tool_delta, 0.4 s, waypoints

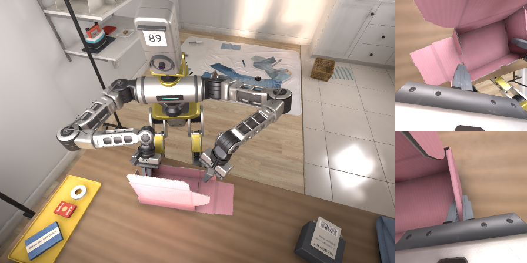R -220 813 422, -9 88 -46, -99 -2 14, 9. L 31 736 383, -33 93 -15, -73 -16 66, 0. Base. Camera 850, 0 76 65, 100 0 0

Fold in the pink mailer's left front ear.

R496500508497500499491 L411518492519481476500 B500500500
